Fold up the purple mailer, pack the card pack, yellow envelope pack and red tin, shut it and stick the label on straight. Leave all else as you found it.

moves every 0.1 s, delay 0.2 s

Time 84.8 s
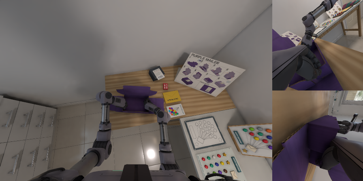C568 R528706310500552585400503499000t507541623i521553626m505552625r489551622l472547609e544650195 L472695292513599489401514508002t513462623i521445625m505444625r488442624l471448609e451651224 E500569

L448498511503499504500t501512502i501490501m500489501r499491499l497487500
L448499511503499504500t501511501i501490500m500489500r499489500l498491500
L448499512504499505500t500511500i501490500m500489500r499488500l497488500
L447499512504499505500t500511500i501489500m500489500r499487500l497488499
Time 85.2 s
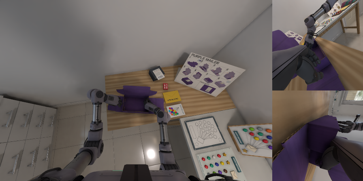C568 R528706310500552585400503499000t507541623i521553626m505552625r489551622l472547609e545650195 L457689296508599493401509507029t515475624i522431625m505431625r487433622l468433610e437650225 E500569

L448503510503499504500t500512500i501490500m500490500r499488500l498489500
L450510507503499503500t500507500l499494500
L455520504502500502500l499497500
L463529502l500498500
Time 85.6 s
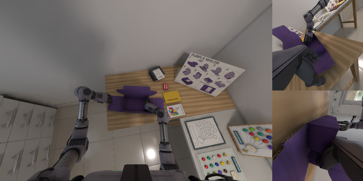C568 R528706310500552585400503499000t507541623i521553626m505552625r489551622l472547609e545650195 L431690302501600498400501506060t515491625i524416625m505415625r486415622l464415610e413644229 E500569

L479537500i500499500
L496538498
L510524497l500499500
L515508497500500500500l500498499
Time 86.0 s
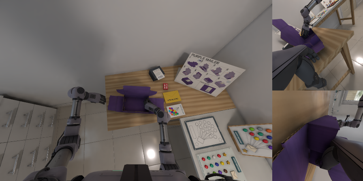C568 R528706310500552585400503499000t507540623i521553626m505552625r489550622l472547609e545650195 L418701304501600500400501506064t515493625i524414625m505414625r486413622l463413610e410642232 E500569

L514498497500500496500
L512494497499500489500
L512491497499500481500
L517488497499500475500m500496500l499497499
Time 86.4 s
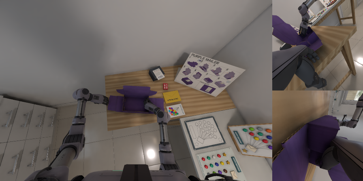C568 R528706310501552585400503499000t507541623i521553626m505552625r489550622l472547609e544650195 L424706304505600500400505506063t515493625i524414625m505416625r486413622l464414610e413643232 E500569

L529479496499500476500
L542471495498500482500m500495500
L552472494499500490500m500497500
L551479495
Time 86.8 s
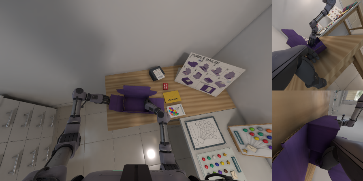C568 R528706310500552586400503499000t507540623i521553626m505552625r489550622l472547609e545650195 L432700303534594499406534506064t515493625i524414625m505414625r486413622l464414610e410641233 E500569

L534488496
hold
hold
L500501498
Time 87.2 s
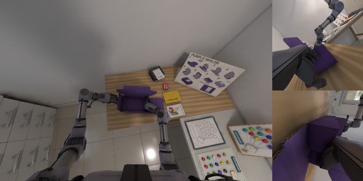C568 R528706310501552585400503499000t507541623i521553626m505552625r489551622l472547609e544650195 L451690302542591498409542505065t515493625i524414625m505412625r486413622l464414610e417646229 E500569

hold
Lm500499500
Lm500500501
L500501496m500501500
hold
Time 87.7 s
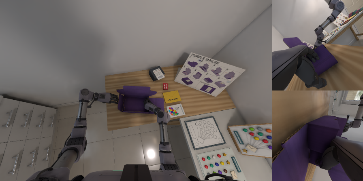C568 R528706310501552585400503499000t507541623i521553626m505552625r489550622l472547609e544650195 L451690302542591498409542505065t515493625i524414625m505412625r486413622l464414610e417646228 E500569

hold
Lm500499500
hold
L507500499499500497500t500498500i500503500m500502500r500502500l500500499
L525496502499500491500t500495500i499506500m500506500r501506500l501504500
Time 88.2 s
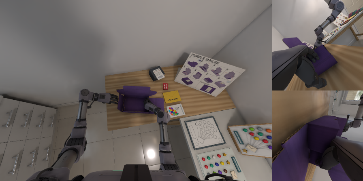C568 R528706310501552585400503499000t507541623i521553626m505552625r489550622l472547609e544650195 L451690301542591498409542505064t515493625i524414625m505414625r486413622l464413610e417646228 E500569

L539495503499500486500t500492500i499509500m500509500r501509500l501506499
L538500501499500485500t500491500i500505500m500505500r500505500l501506499
L531507498499500487500t500496500i500505500m500504500r500505500l501504498
L524513497500500492500t500497500l500499499
